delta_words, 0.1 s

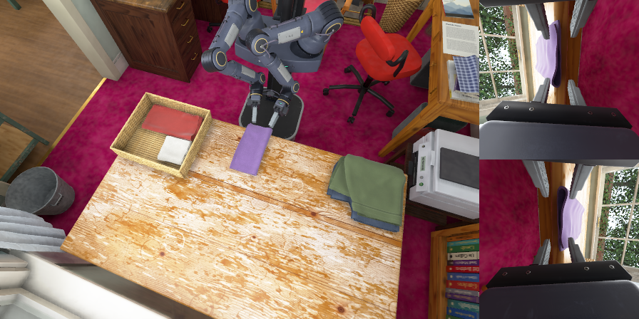R 36 1067 715, -10 38 -92, -4 -93 -37, 36. L 128 1067 684, -47 37 -80, 19 93 32, 36. Base. Camera 1837, -4 91 41, 100 4 0

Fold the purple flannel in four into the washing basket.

R left 1 near 3 tipaway 0 L left 1 down 1 near 3 tipaway 0 B500500500
